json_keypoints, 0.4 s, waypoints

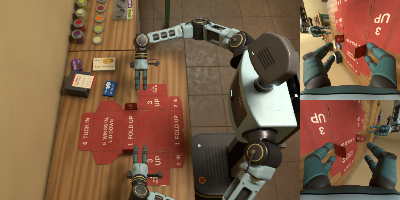R 513 -176 994, 1 84 -54, 0 54 84, 78, tips 19 -48 131, 19 47 131, -19 47 131, -19 -47 131. L 510 172 995, 1 -83 -55, 1 55 -83, 78, tips 19 47 131, 19 -47 131, -19 -47 131, -19 47 131. Base. Camera 439 514 2184, 2 -46 -89, -100 0 -3
{"right": {"points": [512.5, -277.0, 1059.3, 513.1, -203.1, 952.8, 513.2, -149.6, 1035.3], "thumb": [19.0, -47.8, 131.3], "index": [18.6, 46.8, 131.3], "middle": [-18.6, 46.6, 131.3], "ring": [-18.6, -46.6, 131.4]}, "left": {"points": [509.1, 272.0, 1061.3, 510.4, 199.2, 954.2, 509.7, 145.1, 1035.4], "thumb": [18.9, 46.9, 131.2], "index": [18.6, -46.9, 130.9], "middle": [-18.6, -46.9, 131.0], "ring": [-18.6, 47.3, 131.0]}, "base": [0.0, 0.0, 0.000]}

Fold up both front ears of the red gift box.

{"right": {"points": [457.6, -332.6, 1019.0, 456.6, -282.7, 899.3, 456.7, -212.9, 968.9], "thumb": [19.1, -48.0, 131.3], "index": [18.6, 47.1, 131.2], "middle": [-18.6, 47.0, 131.3], "ring": [-18.6, -47.7, 131.2]}, "left": {"points": [454.4, 327.8, 1019.6, 454.7, 277.6, 900.2, 453.9, 208.5, 969.0], "thumb": [18.9, 46.7, 131.2], "index": [18.6, -47.1, 130.6], "middle": [-18.6, -47.1, 130.6], "ring": [-18.6, 47.6, 130.7]}, "base": [-0.1, -0.1, 0.000]}
